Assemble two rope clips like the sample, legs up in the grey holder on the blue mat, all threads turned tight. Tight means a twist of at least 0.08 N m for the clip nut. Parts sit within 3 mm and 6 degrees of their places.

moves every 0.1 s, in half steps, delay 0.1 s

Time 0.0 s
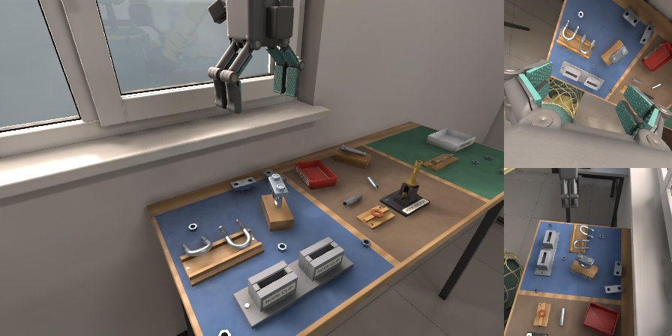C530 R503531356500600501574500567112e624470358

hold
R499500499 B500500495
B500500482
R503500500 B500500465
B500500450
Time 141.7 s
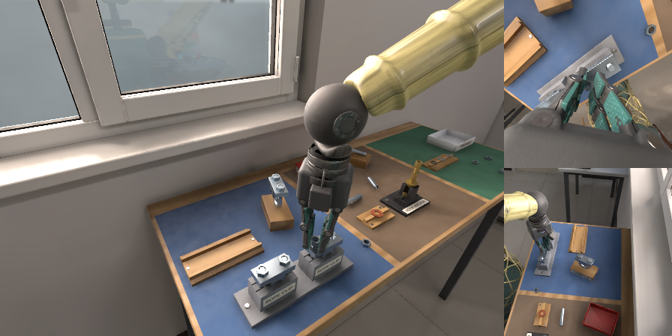C530 R530590341500600500591500459015e633470347

R500502500
R500502500501500499500
hold
hold
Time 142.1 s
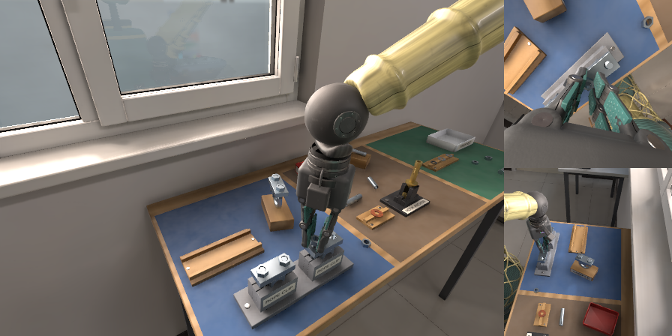C530 R530590341500600500589500454015e633470346

R500502500500452500513e514530526
R500502500499406501500
R501500501499386501500e528562550
R500498500500386500500e523560546
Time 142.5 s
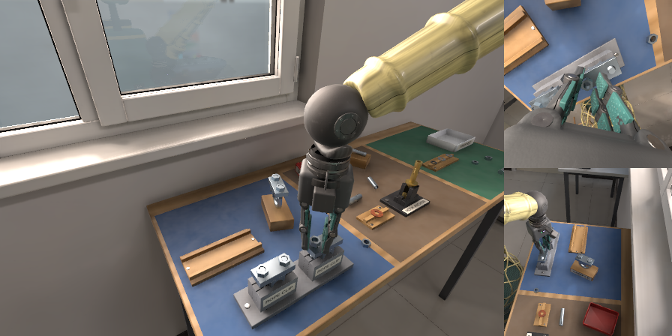C530 R530590341500600500599500486029e635475351

R499500499500388500500
R499502499500390500500e515552538
R499500499499392501500
R500500500499392501500e514550532
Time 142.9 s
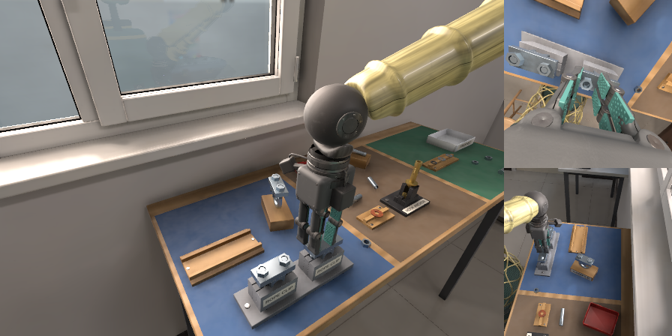C530 R530590341500600500577500564028e640487359

R500500500500392500500e514550529
R500500500500392500500
R499500499499392501500e508544524
R499500499499390501500e508546524
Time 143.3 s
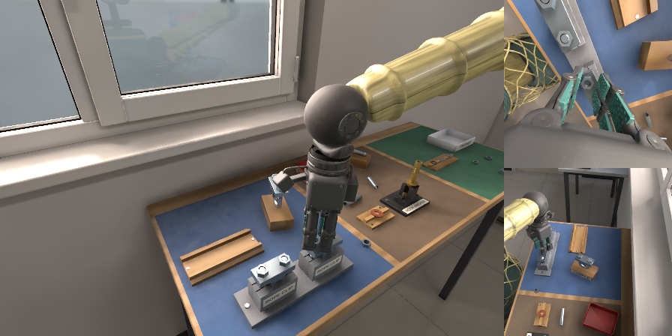C530 R530590341500600500508500600028e642497365

R500500500500392500500e504544522
R500500500500392500500
R499500499499392501500e504538517
R499500499499392501500
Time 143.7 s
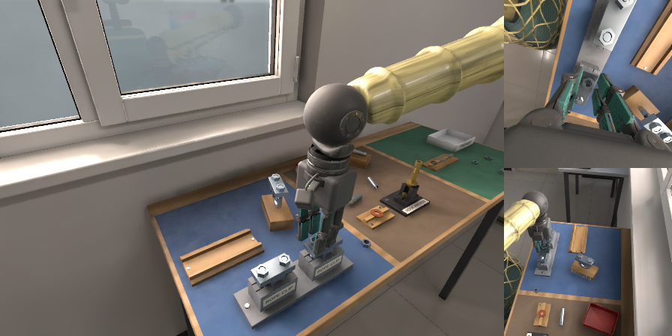C530 R530590341500600500433500574028e643506370

R500500500499392501500e502538515
R499500499501392501500
R500502500501394501500e501536514
R500500500500396500500
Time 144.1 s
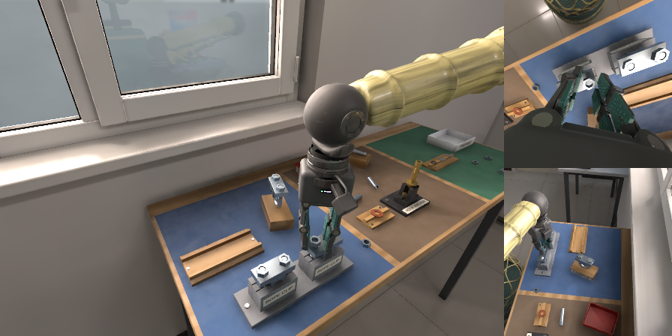C530 R530590341500600500400500503028e644514373

R500500500499396499500e499534513
R499500499499396501500
R499500499499396501500e501534511
R500498500500396500500
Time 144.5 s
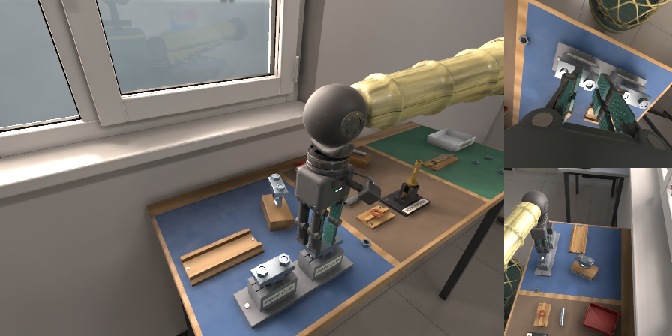C530 R530590341500600500426500433028e644521376

R500500500500396500500e499532510
R499500499499396501500
R500502500500436500481
R500500500500516500500e499498499
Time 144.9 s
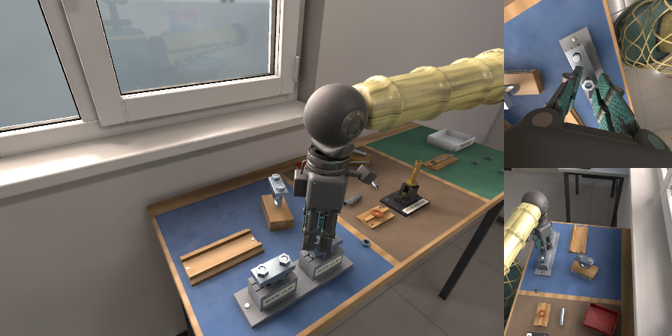C530 R530590341500600500495500400028e644527378

R500500497500578500500e500484494
R500500500500602500500e502474491
R500500500501604499500e500472492
R499500499501604499500
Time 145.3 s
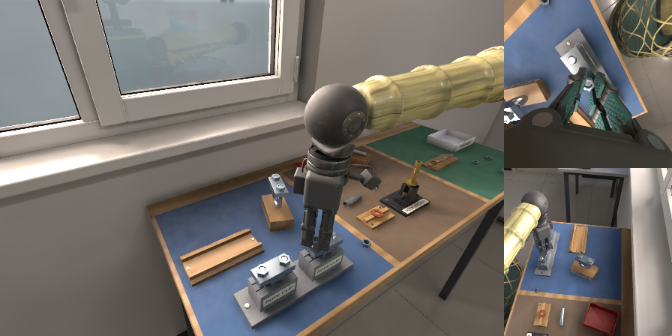C530 R530590341500600500458500409015e644524377

R499500499500604500504e501470490
R500500500500604500500
R500500500500604500500e501472490
R499500499500604500500
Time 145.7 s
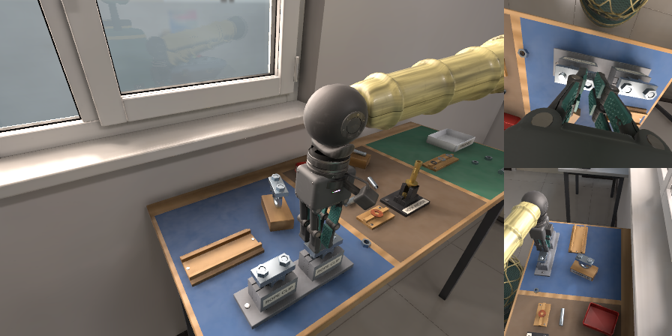C530 R530590341500600500406500465015e644517375

R500500500501606499500e498468487
R500500500501608499500
R500500500500608500500e495466485
R500500500500608500500e496468486
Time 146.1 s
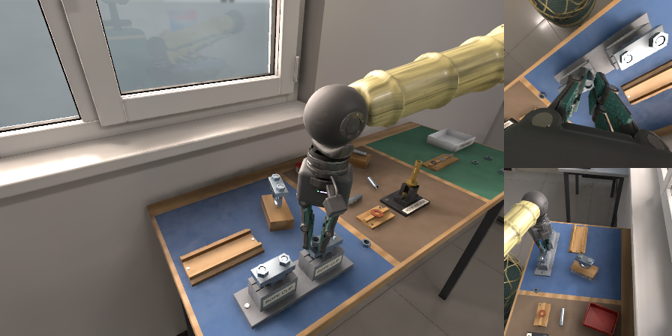C530 R530590341500600500409500541015e644510372

R500500500500610500500e496466483
R500500500501610499500e495460482
R499500499501608499500
R499500499500608500500e492460479
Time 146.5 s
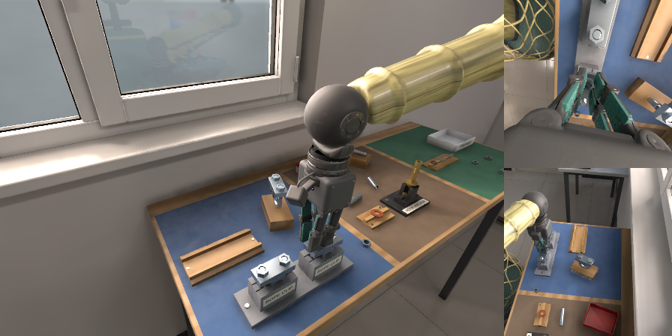C530 R530590341500600500467500594015e643502368

R500500500500610500500
R500500500500610500500e492458476
R500500500501608499500
R499500499501608499500e486454471
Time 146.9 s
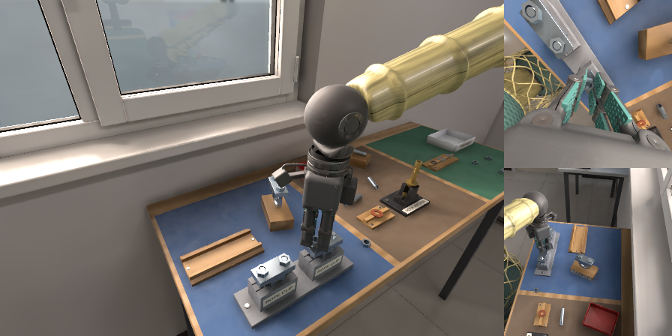C530 R530590340500600500546500589015e641493363

R500500500500608500500
R500500500500610500500e486450465
R500500500500614500500e480448463
R499500499501614499500e477444457
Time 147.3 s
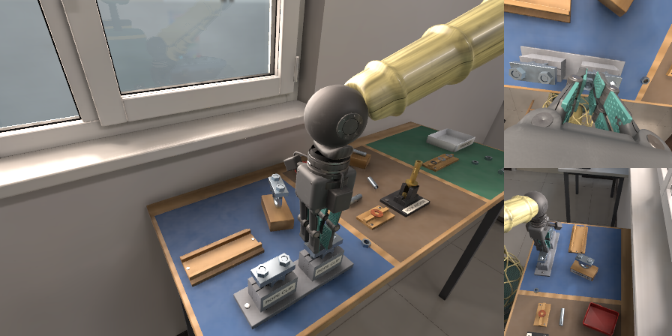C530 R530590340500600500596500529015e638482356

R499500499500610500500
R500500500500576500500e481462467
R500500500500532500500
hold
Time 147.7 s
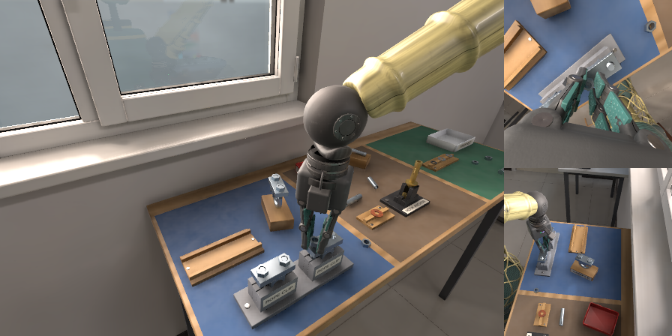C530 R529590340500600500590500456015e633471348

hold
R501500499500452500513e512526522
R501500499500404500500e523550543
R501500501500386500500e525560547
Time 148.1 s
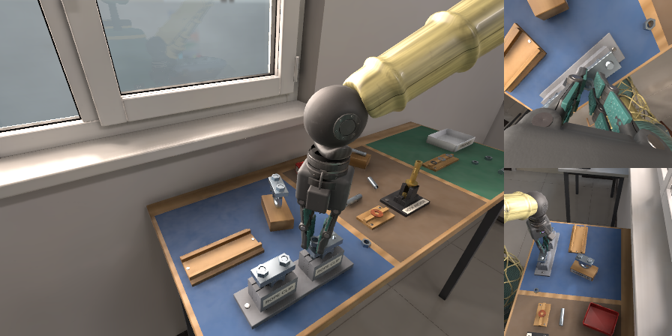C530 R529590340500600500594500466016e634473349

R499500501500388500500
R499500499499390501500e519556539
R499500499499390501500e519556539
R501502501500390500500e514554535
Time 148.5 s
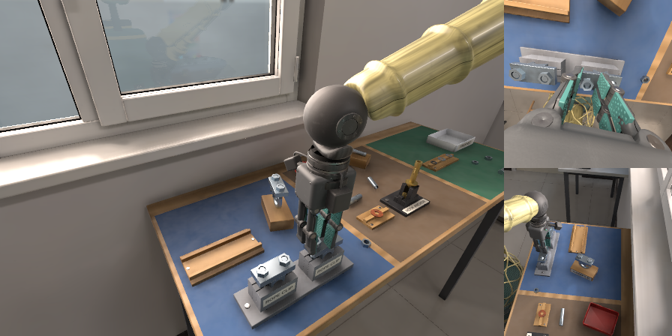C530 R529590340500600500588500547028e639485358

R500500500500390500500
R499500499500392500500e510546528
R499500499499392501500
R500500500499392501500e508546524
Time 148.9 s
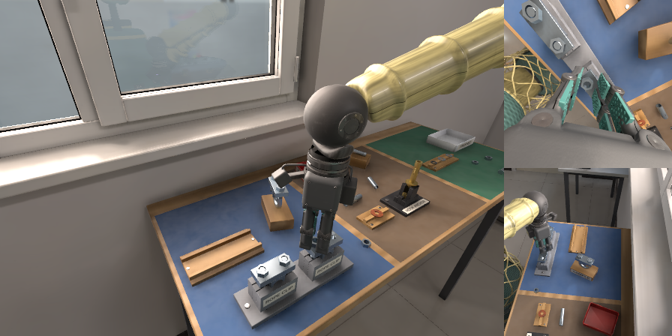C530 R530590340500600500527500596028e642496365

R500500500500392500500
R499500499500392500500e505542521
R499500499500392500500
R500500500499392501500e505540518
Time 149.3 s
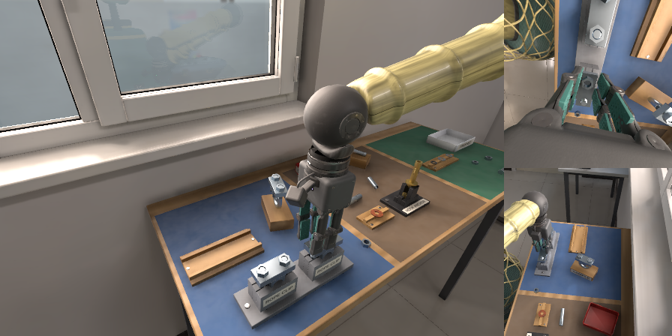C530 R530590340500600500449500586028e643505369

R500500500499390501500e505542518
R500500500500392500500
R500500500500394500500e502534513
R499500499499394501500
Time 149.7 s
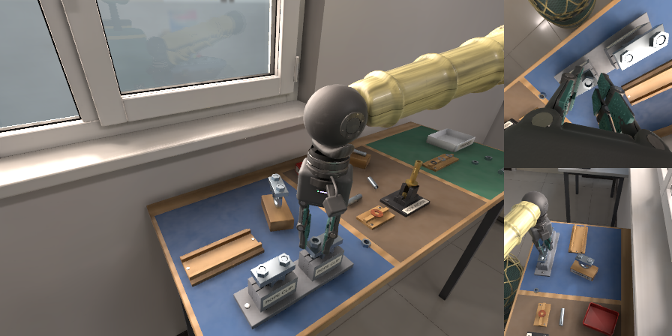C530 R530590341500600500403500523028e644512373

R500502500499396501500e502536513
R500500500500396500500
R499500499500396500500e502532513
R499500499500396500500
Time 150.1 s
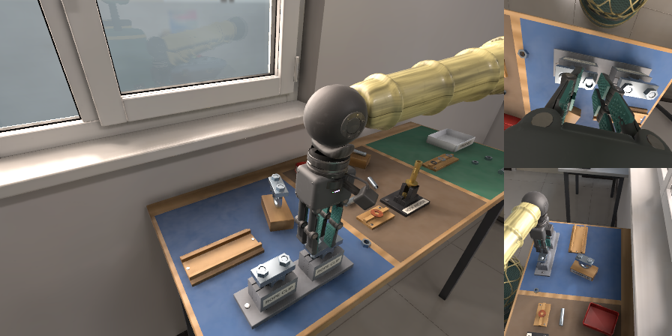C530 R530590341500600500415500448028e644519375

R500500500499396501500e502532510
R500500500499396501500
R500500500499396501500e500530508
R500500500500436500481
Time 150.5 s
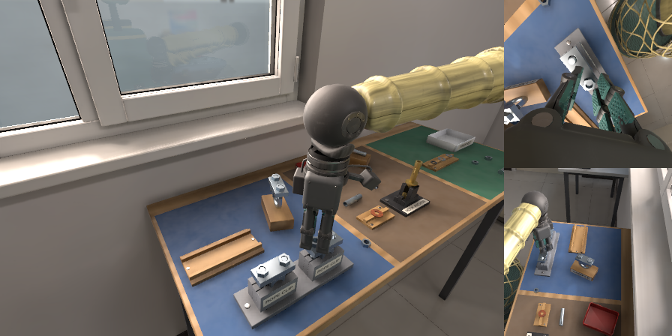C530 R530590341500600500475500403028e644526377

R500500500500516500500e499498499
R499500499501578499500e501480496
R500500497501602499500
R499500499500606500500e502472491
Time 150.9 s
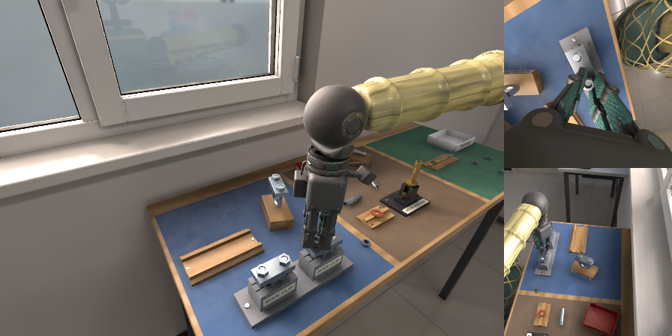C530 R530590341500600500476500403016e644526378

R500498500500604500500e502476491
R500498500501604499504e500474492
R500500500501604499500
R499500499501604499500e501468490
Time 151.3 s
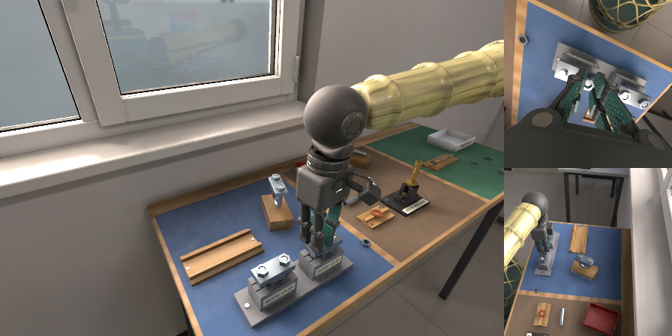C530 R530590341500600500415500448015e644520376

R499498499500604500500
R500498500500606500500e498468487
R500498500501608499500
R499500499501608499500e496464486
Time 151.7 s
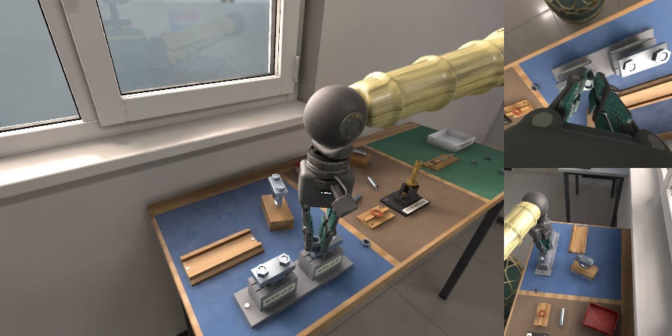C530 R530590341500600499403500523015e644513373

R499500499501608499500e496468486
R500498500501608499500
R500498500500610500500e498460482
R500500500500610500500e496464483
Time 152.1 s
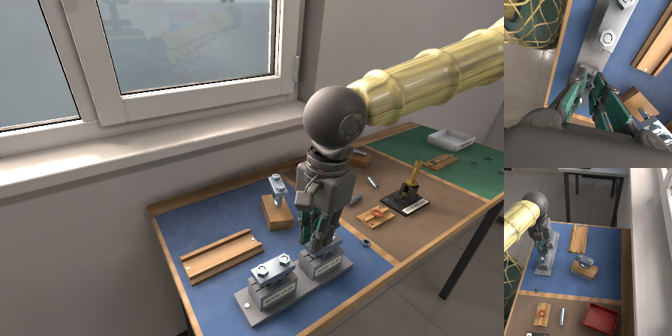C530 R530590341500600500449500586015e643505369

R500500500501608499500e493460480
R500500500501608499500
R499500499501608499500e490456475
R499500499500608500500
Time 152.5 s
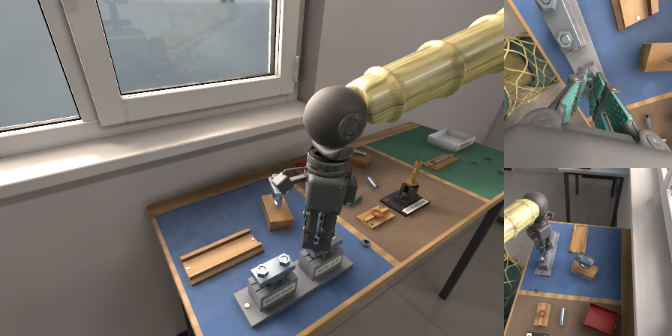C530 R530590340500600500527500596015e642496365

R500498500500608500500e490454472
R500498500501610499500e489454471
R500500500501612499500
R499500499501614499500e481444461
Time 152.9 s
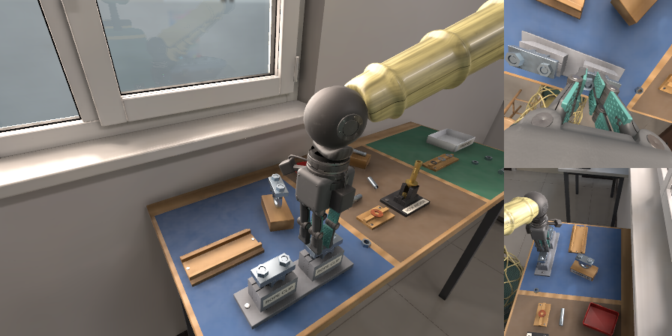C530 R530590340500600500588500548015e639486359

R499498499500614500500
R500498500500610500500e477444457
R500498500500574500500
R500498500501530499500
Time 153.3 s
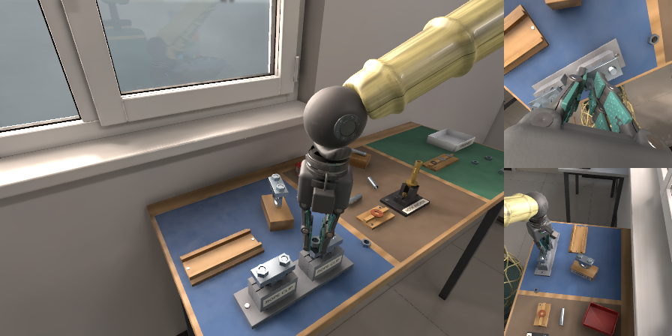C530 R529590340500600500594500467015e634474350

R500500500
hold
R500498500500500500500
R501498499500486500513
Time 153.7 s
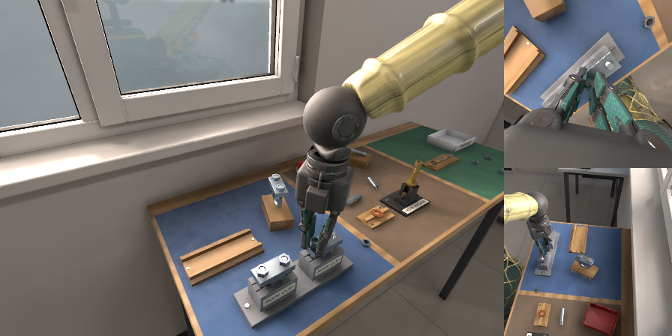C530 R529590340500600500589500454015e633472348

R501498499500444500500e517534526
R500500500500406500500
R499502501499388501500e525562547
R499500499499386501500e523562546
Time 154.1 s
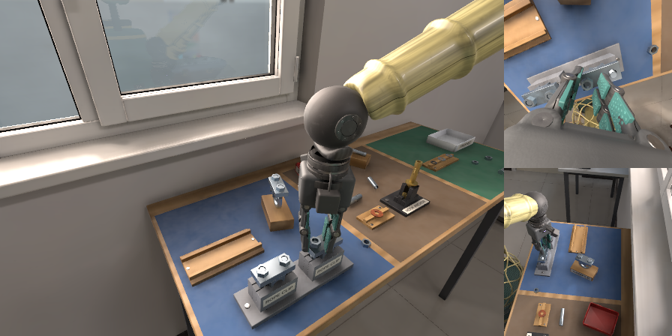C530 R530590341500600500600500501028e636478353

R499500499500388500500
R500500500500392500500e513550533
R499500499499392501500
R500502500499392501500e514550529
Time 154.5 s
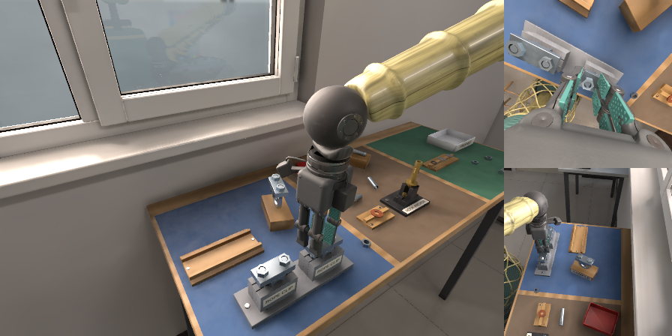C530 R529590340500600500567500574028e640489361

R500500500500392500500e510548528
R499500499500390500500
R500500500500392500500e508542521
R500500500499392501500
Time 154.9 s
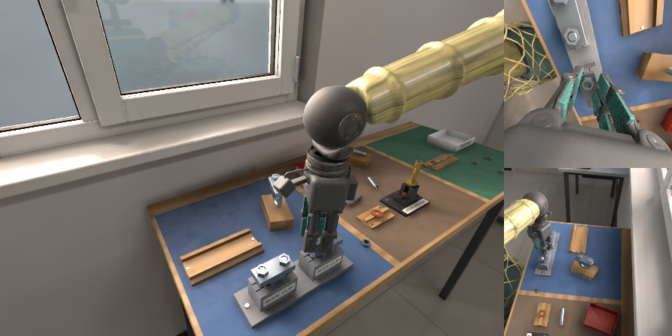C530 R530590340500600500493500600028e642499367

R500500500499392501500e507542520
R499500499500392500500e504540520
R499502499500392500500
R500500500500392500500e502536515
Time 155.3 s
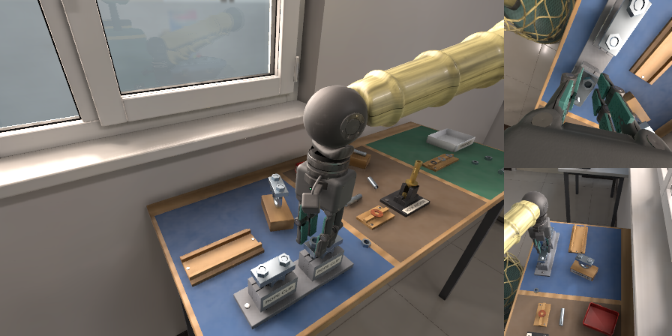C530 R530590340500600500423500564028e643508371

R500498500499392501500
R500500500499392501500e504536514
R499500499500394500500e501536514
R499502499500396500500
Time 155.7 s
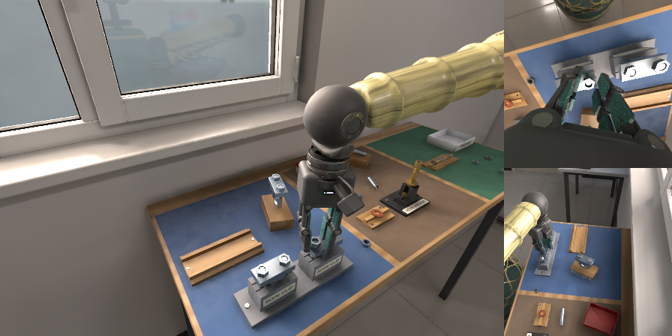C530 R530590341500600500401500489028e644516374

R500500500499398501500e502530510
R500500500499398501500
R500500500500396500500e499530510
R500500500500396500500
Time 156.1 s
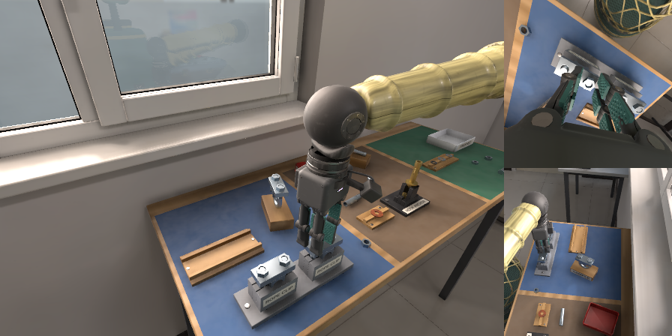C530 R530590341500600500436500423028e644522376

R500500500500396500500e499532510
R500500500499396501481
R499500499500450500500
R499500499500532500500e501492499
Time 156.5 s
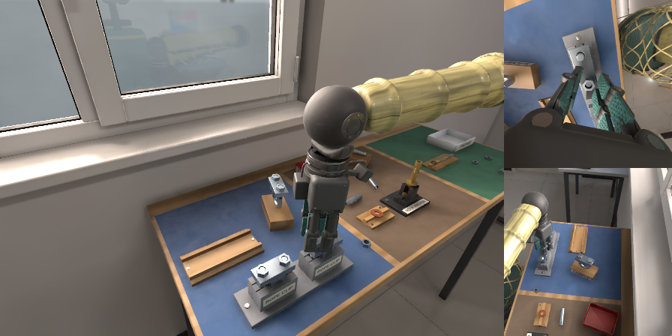C530 R530590341500600500503500400024e644528378

R500500497500586500500e503482494
R500500500500602500500e502474491
R500500500501604499500e500472492
R500500500501604499500
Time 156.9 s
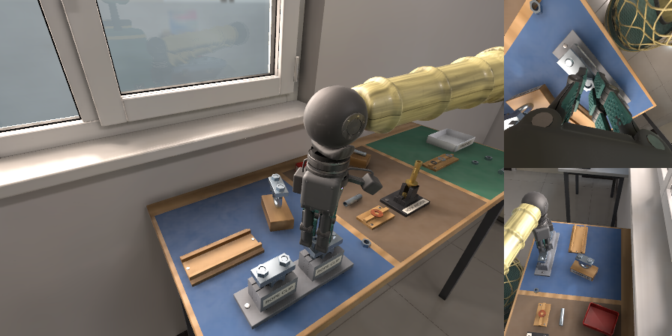C530 R530590341500600500446500416015e644525377

R500500500501604499500e500472492
R500500500500604500500
R499500499500604500500e501472490
R499500499501604499500
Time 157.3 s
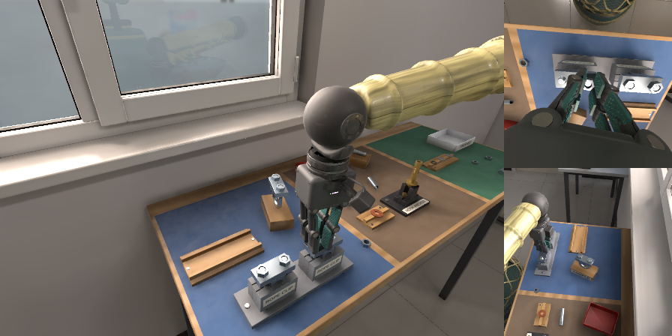C530 R530591341500600499402500478015e644518375

R499500499501604499500e499468489
R500500500500604500500e498472487
R500498500500606500500e499468486
R500498500501606499500e498464485
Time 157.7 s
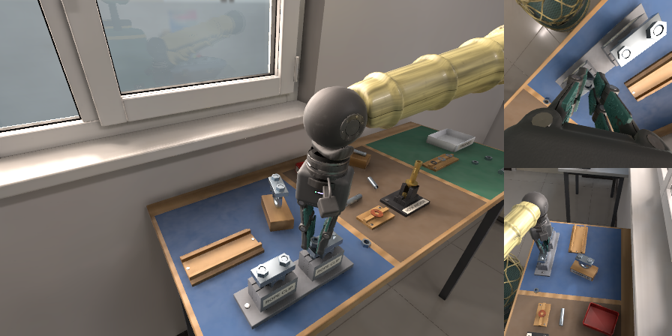C530 R530591340500600499415500553015e644512372

R499498499501608499500e495462485
R500500500501610499500
R500498500501608499500e493460480
R499498499501608499500
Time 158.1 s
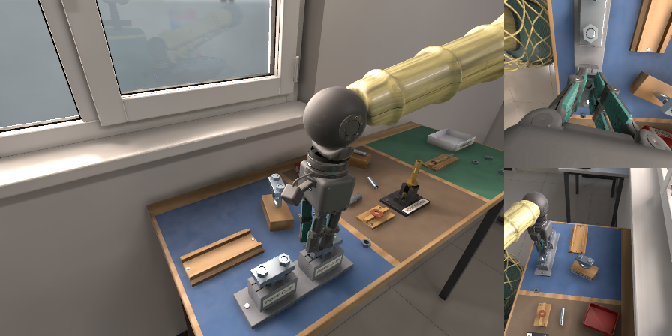C530 R530591340500600500479500598015e643503369

R500500500500608500500e493460478
R500498500500608500500e493460478
R500498500501608499500e490456475
R500498500501608499500e487452472
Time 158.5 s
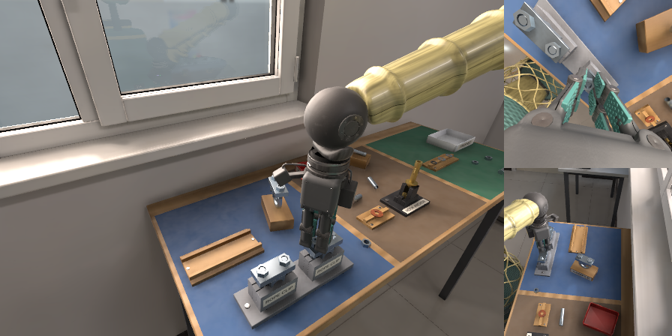C530 R530591341500600500556500583015e641495364

R499498499501610499500e484450470
R499500499500612500500
R500500500500612500500e481446461
R500498500501612499500e480448460
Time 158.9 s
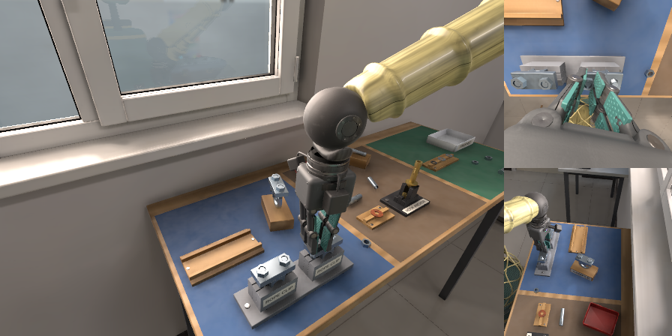C530 R529591340500600500599500516015e638484357

R500498500501608499500e478448459
R500498500500572500500
R499498499500528500500
R500500500
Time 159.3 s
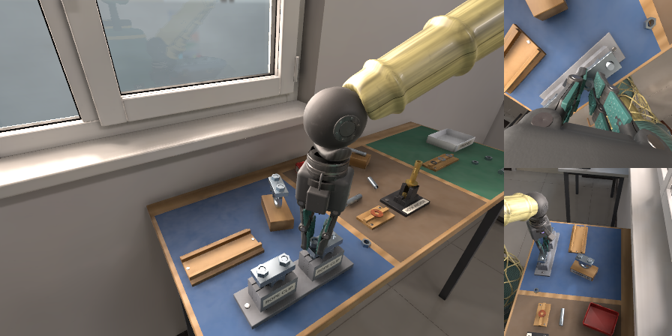C530 R529591340500600500589500455015e634474350

hold
R500498500500500500500
R501498499500482500513
R499500499500440500500e514532526
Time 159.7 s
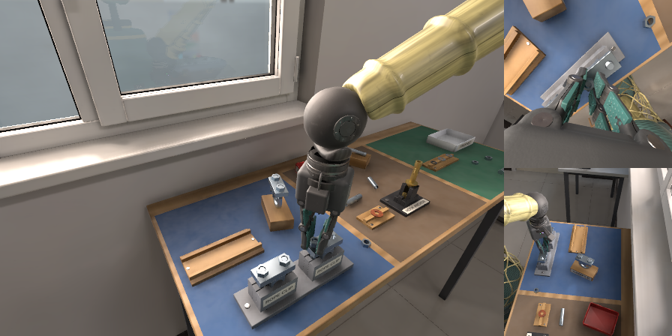C530 R530591340500600500589500455015e634474350

R499500499500402500500e520552543
R500500500500388500500e522558544
R500500500500388500500
R500500500500388500500e517552535
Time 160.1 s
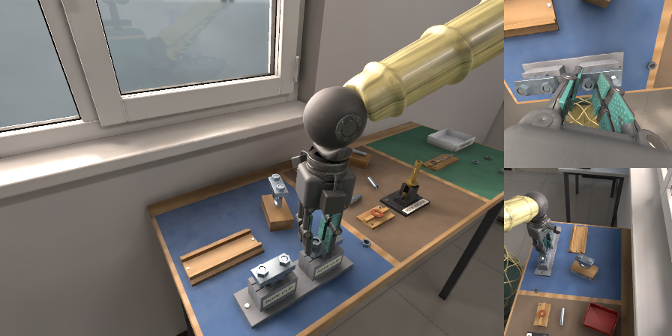C530 R530591340500600500597500524028e638483357

R500500500499390501500
R500502500499392501500e514552532
R500500500500392500500
R499500499500392500500e508546526
